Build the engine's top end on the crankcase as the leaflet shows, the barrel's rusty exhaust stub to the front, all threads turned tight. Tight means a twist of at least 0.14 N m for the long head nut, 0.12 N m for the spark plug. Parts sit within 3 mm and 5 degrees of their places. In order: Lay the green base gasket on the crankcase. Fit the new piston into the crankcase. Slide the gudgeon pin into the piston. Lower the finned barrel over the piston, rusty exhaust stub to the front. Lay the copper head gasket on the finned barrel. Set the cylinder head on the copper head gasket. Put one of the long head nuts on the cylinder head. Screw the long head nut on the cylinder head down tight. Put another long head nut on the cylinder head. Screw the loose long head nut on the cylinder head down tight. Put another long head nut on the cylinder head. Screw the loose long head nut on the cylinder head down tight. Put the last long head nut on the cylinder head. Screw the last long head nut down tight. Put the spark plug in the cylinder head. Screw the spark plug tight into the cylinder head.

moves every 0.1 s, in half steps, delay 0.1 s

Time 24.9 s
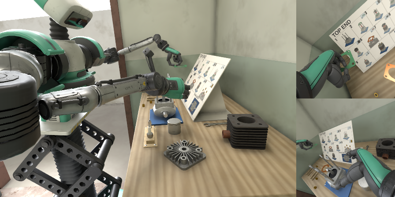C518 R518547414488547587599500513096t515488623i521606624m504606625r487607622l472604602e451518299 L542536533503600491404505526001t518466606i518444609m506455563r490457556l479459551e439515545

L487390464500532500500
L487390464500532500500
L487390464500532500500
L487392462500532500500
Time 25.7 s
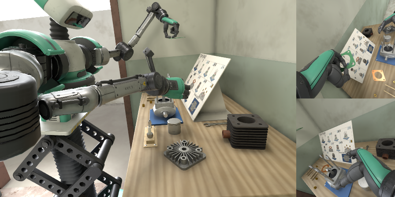C518 R518547414488547587599500513096t515488623i521606624m504606625r487607622l472604602e451518299 L535496513499600491427506569001t518466606i518444609m506455563r490457556l479459551e462509534

L467534410501536502500e493524504
L467554410498534501500
L466564408498532501500
L466566408498532501500
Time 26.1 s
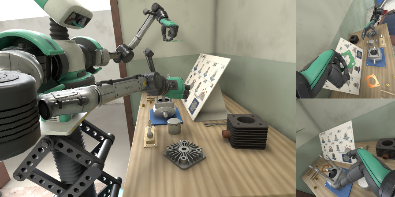C518 R518547414488547587599500513096t515488623i521606624m504606625r487607622l472604602e451518299 L529504496497600492445505583001t518466606i518444609m506455563r490457556l479459551e461513535

L466564408498530501500
L468564407498530501500
L468564405498532501500
L466564406498532501500
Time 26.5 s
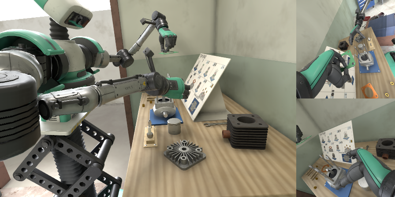C518 R518547414488547587599500513096t515488623i521606624m504606625r487607622l472604602e451518299 L521519474495600493468505595001t518466606i519444609m506455563r490457556l479459551e461523533

L466564408498530501500
L467562412498530501500
L474556428498524501500e513526481
L482544447498518501500e507518488
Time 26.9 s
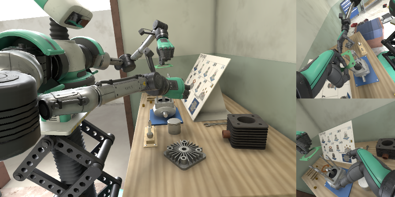C518 R518547414488547587599500513096t515488623i521606624m504606625r487607622l472604602e451518299 L514532456493600494488505599001t518466606i519444609m506455563r490457556l479459551e465529529

L489526472e504510493
hold
hold
hold
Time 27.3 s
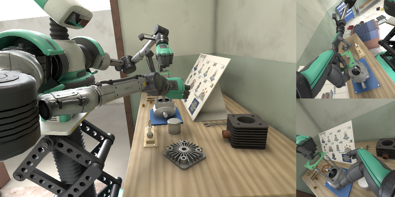C518 R518547414488547587599500513096t515488623i521606624m504606625r487607622l472604602e451518299 L513536452492600494492506600001t518466606i519444609m506455563r490457556l479459551e465531528

hold
L505508503494506502500
L508516506490508503500
L506516505493506504500
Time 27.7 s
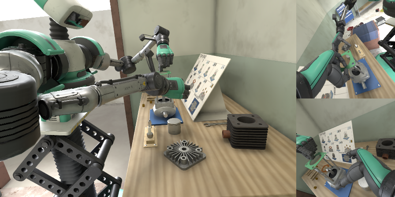C518 R518547414488547587599500513096t515488623i521606624m504606625r487607622l472604602e451518299 L514537453491599490495509599001t518466606i519444609m506455563r490457556l479459551e465532528

L502510501
L500506500
L500508500
L500512500
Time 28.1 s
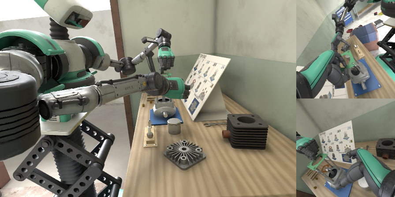C518 R518547414488547587599500513096t515488623i521606624m504606625r487607622l472604602e451518299 L514539453490599489496510599001t518466606i519444609m506455563r490457556l479459551e464533528

L500512500
L498508501
hold
hold
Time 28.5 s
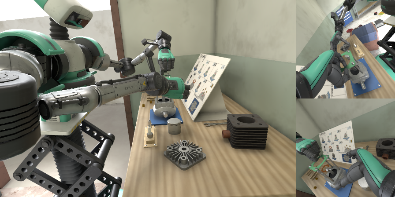C518 R518547414488547587599500513096t515488623i521606624m504606625r487607622l472604602e451518299 L514541453490599490496510599001t518466606i519444609m506455563r490457556l479459551e463534528

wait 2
L499512498
L499522498
L499518498
L500506500
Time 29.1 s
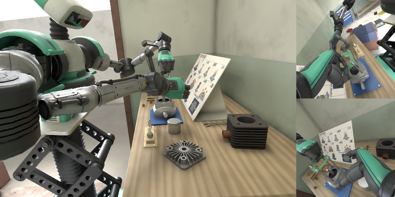C518 R518547414488547587599500513096t515488623i521606624m504606625r487607622l472604602e451518299 L514544453490599490496510599001t518466606i519444609m506455563r490457556l479459551e463535528

L500500500
hold
Lt501493497i502508495
Lt500498499i500503498
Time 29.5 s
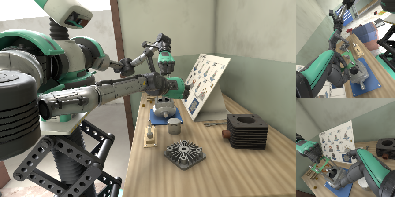C518 R518547414488547587599500513096t515488623i521606624m504606625r487607622l472604602e451518299 L514544453490599490496510599001t518466606i519444609m506455563r490457556l479459551e462535528

Lt500501500i500499500
Lt500502500
Lt500503500i500498500
Lt500506500i499492499m500501504r500501502l500500502
